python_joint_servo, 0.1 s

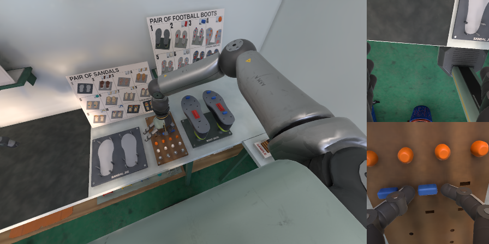R joints 93 16 -119 87 -60 5 72, 543 -73 19, 1 4 -100, 1 100 4, 31, tips 0 -25 145, 23 103 129, 0 23 146, -23 103 129. L joints -15 133 16 109 -70 37 -142, 453 425 332, 0 0 -100, 0 -100 0, 126, tips 0 76 145, 23 -74 147, 0 -74 147, -23 -74 147. Torso joints 761. Base. Head -21 53. Camera 125 -25 661, 56 -22 -80, -36 -93 0
right.servo_j([1.626, 0.275, -2.083, 1.513, -1.039, 0.084, 1.256])
right.gripper.move(0.031)
right.move_thumb(0.000, -0.025, 0.145)
right.move_index(0.023, 0.103, 0.129)
right.move_middle(0.000, 0.023, 0.146)
right.move_ring(-0.023, 0.103, 0.129)
left.servo_j([-0.258, 2.320, 0.279, 1.908, -1.230, 0.649, -2.481])
left.gripper.move(0.126)
left.move_thumb(0.000, 0.076, 0.145)
left.move_index(0.023, -0.074, 0.147)
left.move_middle(0.000, -0.074, 0.147)
left.move_ring(-0.023, -0.074, 0.147)
torso.move(0.761)
base.move(0.000, 0.000, 0.000)
head.move(-0.367, 0.926)

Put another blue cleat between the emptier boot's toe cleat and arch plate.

right.servo_j([1.627, 0.276, -2.083, 1.514, -1.038, 0.083, 1.256])
right.gripper.move(0.027)
right.move_thumb(0.000, -0.022, 0.145)
right.move_middle(0.000, 0.021, 0.146)
right.move_ring(-0.023, 0.104, 0.128)
